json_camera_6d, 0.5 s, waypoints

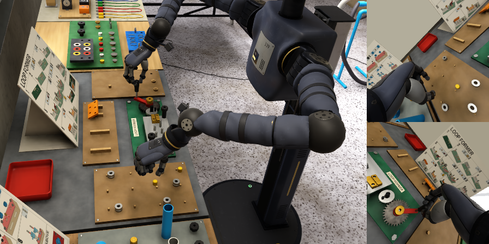R -179 -158 1481, -7 78 62, -85 27 -45, 12, tips 15 31 124, 23 57 125, 6 60 125, -10 43 56, -22 42 51. L -96 142 1093, -7 79 60, 100 5 6, 19, tips 15 -23 124, 15 -71 126, 6 -44 74, -10 -41 66, -22 -39 60. Base. Camera 890, 8 -79 -60
{"right": {"position": [-0.179, -0.158, 1.481], "rotation": [0.516, 0.560, -0.648, -0.853, 0.271, -0.445], "gripper": 0.012, "thumb": [0.015, 0.031, 0.124], "index": [0.023, 0.057, 0.125], "middle": [0.006, 0.060, 0.125], "ring": [-0.010, 0.043, 0.056], "little": [-0.022, 0.042, 0.051]}, "left": {"position": [-0.096, 0.142, 1.093], "rotation": [-0.022, -0.605, 0.796, 0.997, 0.046, 0.063], "gripper": 0.019, "thumb": [0.015, -0.023, 0.124], "index": [0.015, -0.071, 0.126], "middle": [0.006, -0.044, 0.074], "ring": [-0.010, -0.041, 0.066], "little": [-0.022, -0.039, 0.060]}, "base": [0.000, 0.000, 0.000]}

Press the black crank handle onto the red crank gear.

{"right": {"position": [-0.180, -0.150, 1.488], "rotation": [0.516, 0.560, -0.648, -0.853, 0.271, -0.445], "gripper": 0.000, "thumb": [0.017, 0.051, 0.117], "index": [0.022, 0.048, 0.122], "middle": [0.006, 0.049, 0.120], "ring": [-0.010, 0.043, 0.056], "little": [-0.021, 0.042, 0.052]}, "left": {"position": [-0.096, 0.142, 1.093], "rotation": [-0.022, -0.605, 0.796, 0.997, 0.046, 0.063], "gripper": 0.019, "thumb": [0.015, -0.023, 0.124], "index": [0.015, -0.071, 0.125], "middle": [0.006, -0.044, 0.074], "ring": [-0.010, -0.040, 0.066], "little": [-0.021, -0.039, 0.060]}, "base": [0.000, 0.000, -0.001]}
